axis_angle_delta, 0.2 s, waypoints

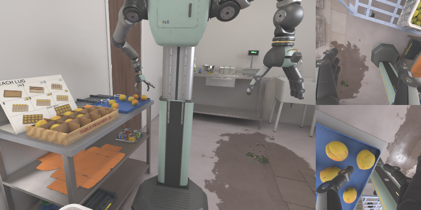R -460 -329 100, -7 23 -97, -28 93 24, 67, tips 0 -43 145, 23 102 129, 0 42 146, -23 103 129. L 429 366 304, 0 0 -100, 0 -100 0, 126, tips 0 76 145, 23 -74 147, 0 -74 147, -23 -74 147. Base. Camera 1098 89 421, -95 -17 -27, -18 98 2

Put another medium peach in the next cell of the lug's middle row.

right position: 0.0 -0.1 -0.5; rotation: -0.49 0.84 -0.23 0.3; gripper: 6.7; thumb: 0.0 0.0 0.0; index: 0.0 -0.1 0.1; middle: 0.0 0.0 0.0; ring: 0.0 -0.1 0.1
left position: 0.1 -0.2 0.0; rotation: 0.86 0.40 -0.32 0.1
base: -0.1 0.0 0.0
